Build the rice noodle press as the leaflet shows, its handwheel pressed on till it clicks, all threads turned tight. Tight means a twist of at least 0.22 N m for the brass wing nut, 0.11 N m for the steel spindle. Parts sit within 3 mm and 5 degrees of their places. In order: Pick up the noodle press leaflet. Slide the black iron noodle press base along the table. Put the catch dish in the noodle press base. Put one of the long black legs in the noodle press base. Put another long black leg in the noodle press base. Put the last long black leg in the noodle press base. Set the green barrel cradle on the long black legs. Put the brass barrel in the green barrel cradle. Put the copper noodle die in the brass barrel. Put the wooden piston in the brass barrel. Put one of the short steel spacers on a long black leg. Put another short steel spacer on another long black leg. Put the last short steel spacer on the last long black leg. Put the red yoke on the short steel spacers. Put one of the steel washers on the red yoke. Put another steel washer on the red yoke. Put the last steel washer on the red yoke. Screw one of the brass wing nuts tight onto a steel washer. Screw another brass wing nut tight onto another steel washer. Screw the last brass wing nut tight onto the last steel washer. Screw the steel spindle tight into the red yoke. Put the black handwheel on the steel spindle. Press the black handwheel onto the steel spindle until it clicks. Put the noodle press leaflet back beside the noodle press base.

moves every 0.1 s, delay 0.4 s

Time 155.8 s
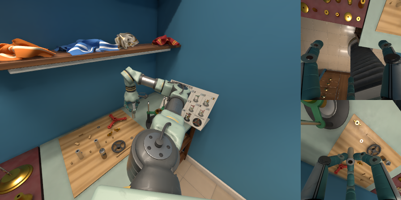C532 R474605388500600500433499425016t500483646i513508645m486507645e538563364 L393577245500600500511500599142t500582647i571459647m429459647e403525175 E416532

R562469541501525500500
R559473542500523500500
R554477541500521499500
R546484537501516499500
R537492532501511499500
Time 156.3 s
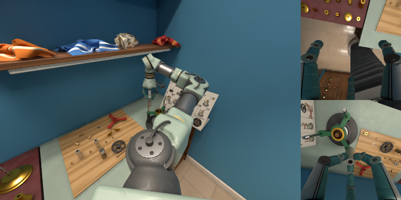C532 R501591403500600500410500457016t500483646i513508645m486507645e551550356 L393577245500600500511500599142t500582647i571459647m429459647e403525175 E416532

R525502522
R515508513
R508508505
hold
hold
